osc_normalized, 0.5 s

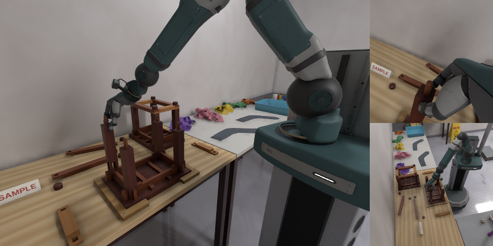R 513 -422 1046, 42 9 -90, 26 -96 2, 15, tips 14 27 124, 15 68 125, 6 45 63. Base. Camera 558 243 1267, -45 -83 -33, -88 47 0

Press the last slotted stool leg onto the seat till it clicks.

[-0.001, -0.005, -0.154, 0.000, 0.000, 0.000, 1.00, 0.000, 0.000, 0.000, 0.000, 0.000, 0.000, 0.000, 0.000, 0.000, 0.000, 0.000, 0.000]
